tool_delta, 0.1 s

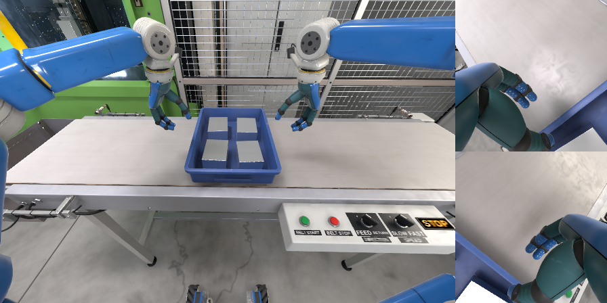R 192 284 446, -50 87 2, 87 50 -1, 53, tips 15 13 124, 21 80 126, 4 81 126. L -157 285 451, 50 87 0, 87 -50 -1, 53, tips 15 -13 124, 21 -80 125, 4 -80 126. Base. Head 0 43. Camera 451, 0 68 73, 100 0 0

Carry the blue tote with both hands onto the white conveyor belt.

R476495475500499500501t500499500i500500500m500500500 L476505474500499500500t500500500i499500500m501500500 B500500500
